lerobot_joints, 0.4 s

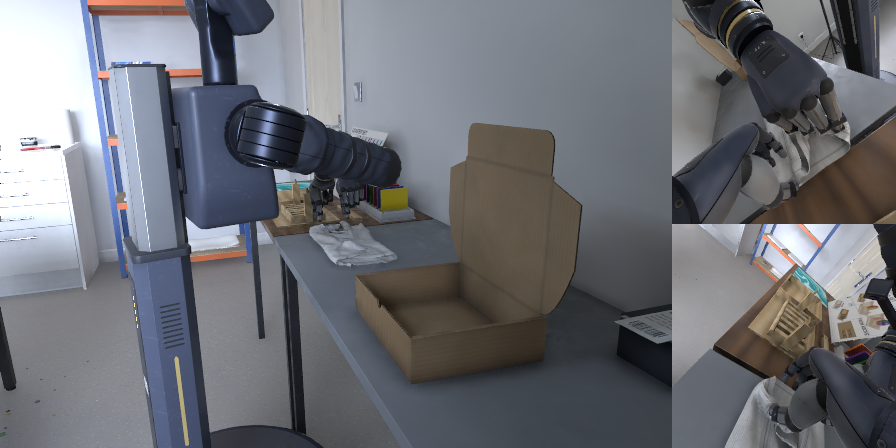R joints 72 -17 -89 73 61 -55 18, 403 302 61, 0 0 -100, 28 96 0, 21, tips 15 22 124, 15 72 126, 6 44 75, -10 40 66, -22 39 59. L joints 89 57 -108 79 132 -73 -97, 504 308 55, 0 0 -100, 28 96 0, 21, tips 15 -22 125, 15 -72 125, 6 -43 74, -10 -40 66, -21 -39 59. Torso joints 635. Base. Camera -264 -1088 433, 45 86 -25, 88 -47 -4
{"right_j1.pos": 71.8, "right_j2.pos": -16.6, "right_j3.pos": -89.0, "right_j4.pos": 72.7, "right_j5.pos": 60.7, "right_j6.pos": -55.3, "right_j7.pos": 18.4, "right_grip.pos": 22, "right_thumb_x.pos": 14.8, "right_thumb_y.pos": 21.7, "right_thumb_z.pos": 124.4, "right_index_x.pos": 15.4, "right_index_y.pos": 72.3, "right_index_z.pos": 125.8, "right_middle_x.pos": 6.2, "right_middle_y.pos": 43.6, "right_middle_z.pos": 74.6, "right_ring_x.pos": -9.8, "right_ring_y.pos": 40.1, "right_ring_z.pos": 65.7, "right_little_x.pos": -21.6, "right_little_y.pos": 39.4, "right_little_z.pos": 59.4, "left_j1.pos": 89.1, "left_j2.pos": 57.1, "left_j3.pos": -107.6, "left_j4.pos": 79.0, "left_j5.pos": 131.7, "left_j6.pos": -72.5, "left_j7.pos": -97.1, "left_grip.pos": 22, "left_thumb_x.pos": 14.8, "left_thumb_y.pos": -21.6, "left_thumb_z.pos": 124.6, "left_index_x.pos": 15.1, "left_index_y.pos": -72.0, "left_index_z.pos": 125.2, "left_middle_x.pos": 6.2, "left_middle_y.pos": -43.5, "left_middle_z.pos": 74.3, "left_ring_x.pos": -9.9, "left_ring_y.pos": -40.4, "left_ring_z.pos": 65.8, "left_little_x.pos": -21.4, "left_little_y.pos": -39.3, "left_little_z.pos": 59.3, "t1.pos": 635.4, "forward.pos": 0.0, "left.pos": 0.0, "turn_left.pos": 0.0}

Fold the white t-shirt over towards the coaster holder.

{"right_j1.pos": 71.8, "right_j2.pos": -16.6, "right_j3.pos": -89.0, "right_j4.pos": 72.7, "right_j5.pos": 60.7, "right_j6.pos": -55.3, "right_j7.pos": 18.4, "right_grip.pos": 22, "right_thumb_x.pos": 15.0, "right_thumb_y.pos": 21.5, "right_thumb_z.pos": 124.4, "right_index_x.pos": 15.3, "right_index_y.pos": 72.3, "right_index_z.pos": 125.8, "right_middle_x.pos": 6.2, "right_middle_y.pos": 43.5, "right_middle_z.pos": 75.0, "right_ring_x.pos": -9.8, "right_ring_y.pos": 40.2, "right_ring_z.pos": 65.3, "right_little_x.pos": -21.4, "right_little_y.pos": 39.0, "right_little_z.pos": 59.8, "left_j1.pos": 89.0, "left_j2.pos": 55.2, "left_j3.pos": -107.1, "left_j4.pos": 77.4, "left_j5.pos": 132.0, "left_j6.pos": -72.9, "left_j7.pos": -96.4, "left_grip.pos": 22, "left_thumb_x.pos": 15.0, "left_thumb_y.pos": -21.4, "left_thumb_z.pos": 124.6, "left_index_x.pos": 15.5, "left_index_y.pos": -72.7, "left_index_z.pos": 125.0, "left_middle_x.pos": 6.1, "left_middle_y.pos": -43.5, "left_middle_z.pos": 74.4, "left_ring_x.pos": -9.9, "left_ring_y.pos": -40.5, "left_ring_z.pos": 65.4, "left_little_x.pos": -21.2, "left_little_y.pos": -39.3, "left_little_z.pos": 59.3, "t1.pos": 635.4, "forward.pos": 0.0, "left.pos": 0.0, "turn_left.pos": 0.0}
